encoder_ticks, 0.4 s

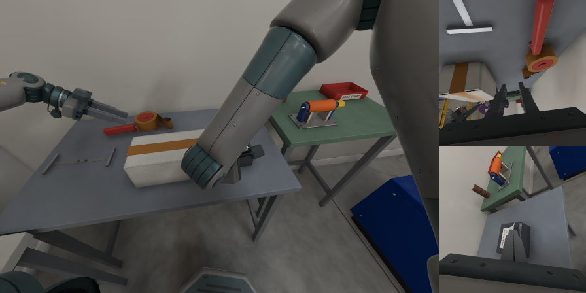R joints 127 -9 -121 132 -105 90 46, 511 -23 123, 75 -31 -58, -65 -18 -74, 0. L joints 114 75 -121 83 -30 63 -80, 626 456 137, 32 -74 -59, 93 38 2, 34. Torso joints 553. Base. Camera 136 13 501, 71 8 -70, 11 -99 0
3498,1944,668,3546,849,3070,2568,0,3344,2900,672,2988,1704,2761,1143,34,553,0,0,2048

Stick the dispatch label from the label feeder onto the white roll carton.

3590,2019,748,3541,921,3042,2424,0,3543,2935,635,3307,1390,2832,1523,34,554,0,0,2048
